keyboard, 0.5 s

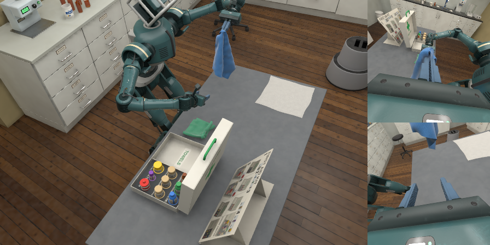R 17 1184 1274, 45 45 77, 86 0 -51, 58. L 142 918 1471, -46 37 -81, -87 1 50, 2. Base. Camera 1343, -6 74 67, 100 8 0

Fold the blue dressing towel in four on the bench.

R> d5 r12 w18 i16 l9 x3 L> r18 x1
